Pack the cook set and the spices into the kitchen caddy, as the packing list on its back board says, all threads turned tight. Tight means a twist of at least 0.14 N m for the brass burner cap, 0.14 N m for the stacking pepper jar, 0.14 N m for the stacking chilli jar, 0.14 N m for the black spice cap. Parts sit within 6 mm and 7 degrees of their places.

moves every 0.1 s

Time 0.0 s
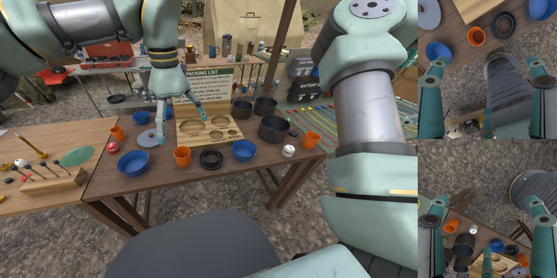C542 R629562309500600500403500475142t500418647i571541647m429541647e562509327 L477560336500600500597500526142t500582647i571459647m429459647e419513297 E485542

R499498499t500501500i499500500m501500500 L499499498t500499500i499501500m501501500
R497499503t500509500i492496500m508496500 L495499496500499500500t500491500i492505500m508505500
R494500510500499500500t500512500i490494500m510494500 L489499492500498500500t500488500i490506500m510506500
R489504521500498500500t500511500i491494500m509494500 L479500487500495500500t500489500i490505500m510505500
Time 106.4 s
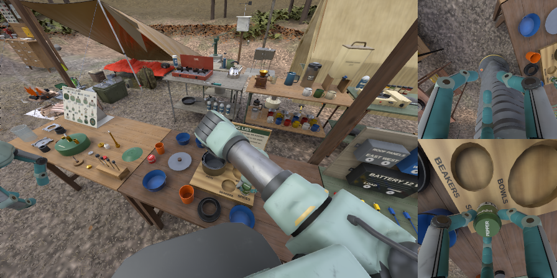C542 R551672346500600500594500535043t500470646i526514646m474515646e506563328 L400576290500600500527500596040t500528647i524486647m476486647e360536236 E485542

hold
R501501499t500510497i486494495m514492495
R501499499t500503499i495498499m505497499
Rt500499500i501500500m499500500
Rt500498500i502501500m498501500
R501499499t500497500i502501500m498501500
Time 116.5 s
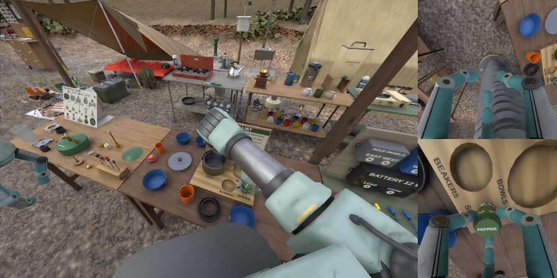C542 R551672346500600500594500535043t500470645i528509645m476519644e508561329 L400575290500600500527500596040t500528647i524486647m476486647e360535237 E485542

Rt500498500i501501500m499501500
Rt500498500i502501500m498501500
hold
hold
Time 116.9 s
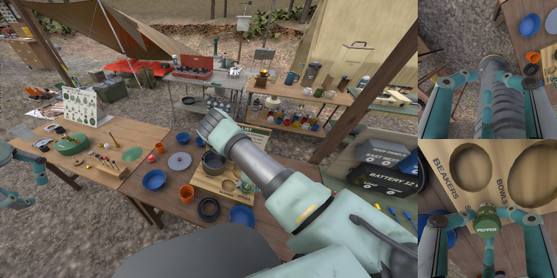C542 R551673346500600500594500534049t500468645i530510645m474521645e507561329 L400575290500600500527500596040t500528647i524486647m476486647e360535236 E485542

R501499498
R501498498500499500500t500501500
R501495498500494500500
R501491499500488500500
R501485499500483501500
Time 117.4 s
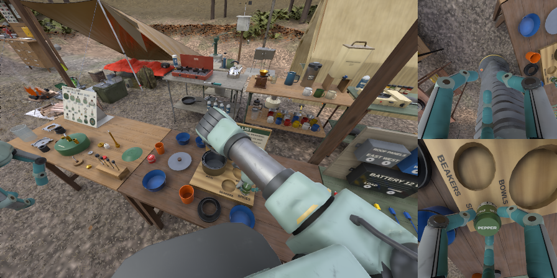C542 R551671346500600500592500540048t500468645i530511645m474520645e507561328 L400575290500600500527500596040t500528647i524486647m476486647e360535236 E485542

R501480499501481501500m501500500
R501474499501484500500
R502470499500488500500t500500502i496505502m498496502
R502469499500485500500t500508502i489501502m505492502
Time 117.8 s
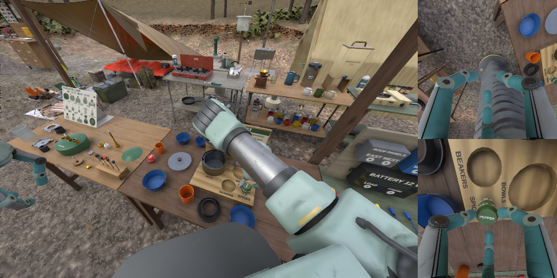C542 R551662346500600500581500558047t500469646i528513646m473518646e505554327 L400575290500600500527500596040t500528647i524486647m476486647e360535236 E485542

R502471498500477500500t500509501m506492501e499474498
R502471497500465500500t500502499i496499499m502497499e501473498
R503470497500455500500t500512496i484491493m515491494e502471498
R503470496500448500500t500502500i497498499m502499500e505471498
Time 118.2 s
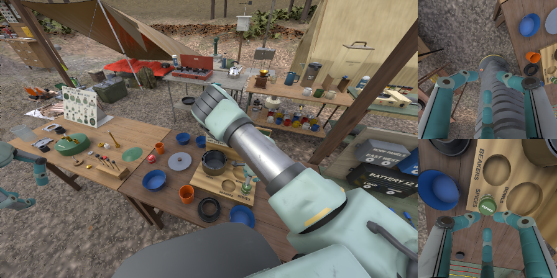C542 R551653345500600501550500586021t500480645i515509644m483510644e505545327 L400576290500600500527500596040t500528647i524486647m476486647e360536236 E485542

R504470495500444500500t500511496i487492494m513493495e504471497
R504471495500441500500t500497502i505503503m497502503e507470497
R504472494500440500500t500505499i495497498m506496498e507470496
R504472494500440500500t500495503i508505504m494503503e509470496
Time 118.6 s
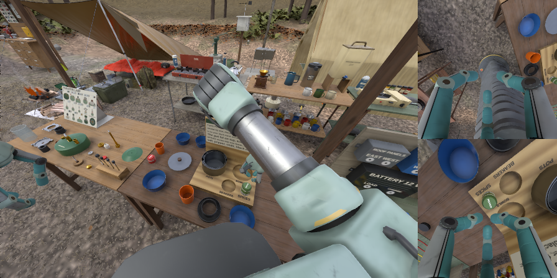C542 R552643344500600501484499599015t500483645i512507643m487508644e507534326 L400575290500600500527500596040t500528647i524486647m476486647e360536236 E485542

R505473493500441500500e509469495
R506472493500441500500e510467494
R506472492500444500500e513467493
R506473491500450500500e512468492
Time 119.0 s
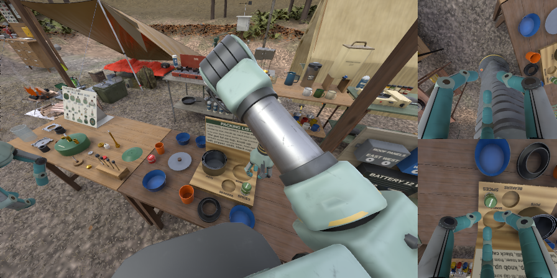C542 R553635342499600501431499572027t500479647i519511646m482511646e511523324 L400575290500600500527500596040t500528647i524486647m476486647e360536236 E485542

R506476491500458500500e511472492
R506481491500469500500e509478494
R505486492500478500500e507485495
R504491494500488500500e504492497
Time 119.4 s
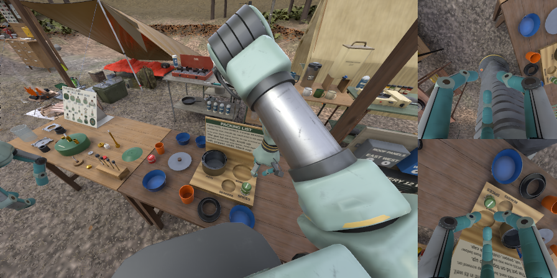C542 R555627339499600500406499535027t500478647i519511646m481511646e515514321 L400575290500600500527500596040t500528647i524486647m476486647e360536236 E485542

R503496497500494500500e501497499
Re500502501
hold
hold
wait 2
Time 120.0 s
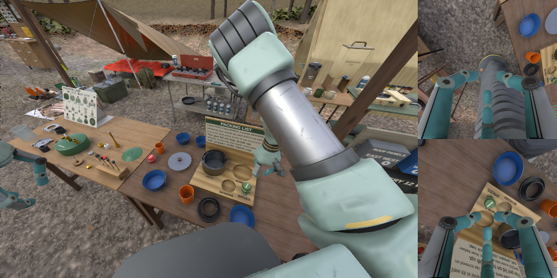C542 R555627339499600500405499532027t500478647i519511646m481511646e516513321 L400576290500600500527500596040t500528647i524486647m476486647e360536236 E485542

hold
R503499499
hold
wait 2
B500500501
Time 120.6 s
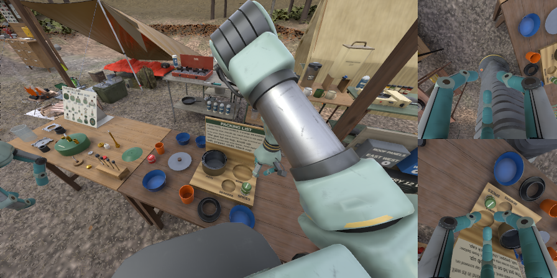C542 R556627339499600500405499533027t500478647i519511646m481511646e516513321 L400576290500600500527500596040t500528647i524486647m476486647e360536236 E485542

B498499508
B496495521
B494490537
B492487551
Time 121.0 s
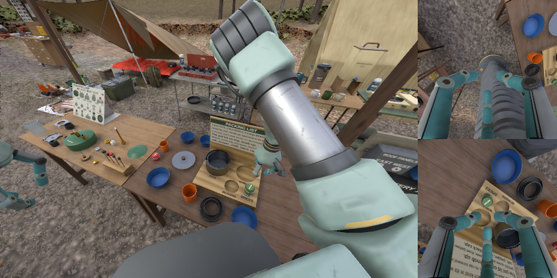C542 R556627338500600500405500533027t500478647i519511646m481511646e516512320 L400576290500600500527500596040t500528647i524486647m476486647e361536232 E485542

B489484561
B488482567
B488481571
R501500499 B488482571
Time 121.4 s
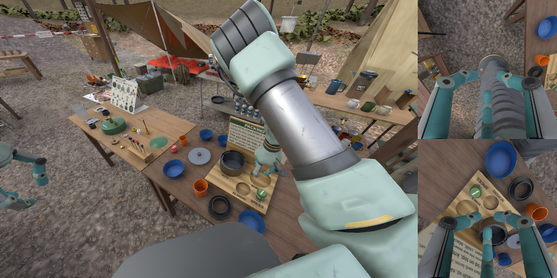C542 R556627339499600500405499533027t500478647i519511646m481511646e516513321 L400575290500600500527500596040t500528647i524486647m476486647e360536236 E485542

B489483567
B490485560
B492487550
B494491536
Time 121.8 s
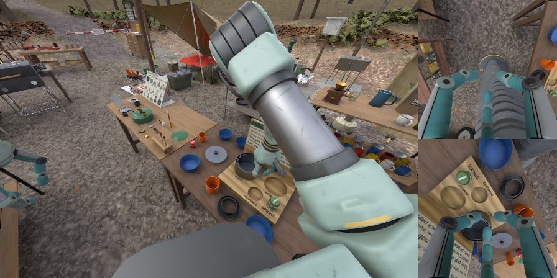C542 R555627339500600500405499532027t500478647i519511646m481511646e516513321 L400575290500600500527500596040t500528647i524486647m476486647e360536236 E485542

B496495521
B498497510
B498495512
B495490525
